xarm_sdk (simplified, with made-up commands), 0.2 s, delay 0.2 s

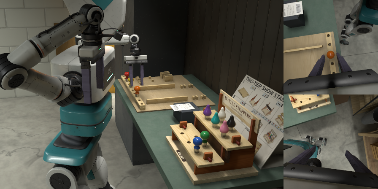R 179 -320 372, 0 0 -100, 0 -100 0, 128. L 185 475 118, 11 -24 -97, -91 -41 0, 50. Base. Camera 504 -1326 786, -15 92 -37, 99 17 2
right.set_servo_cartesian([179.3, -319.8, 371.6, -180.0, -0.1, -0.1])
right.set_gripper_position(850)
left.set_servo_cartesian([184.7, 475.4, 118.2, 179.9, -15.1, -65.5])
left.set_gripper_position(331)
base.move(0.0, 0.0, 0.0)

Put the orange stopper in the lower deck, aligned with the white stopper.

right.set_servo_cartesian([179.4, -319.7, 371.6, -180.0, 0.0, -0.1])
left.set_servo_cartesian([188.4, 467.4, 88.9, 180.0, -15.1, -65.5])
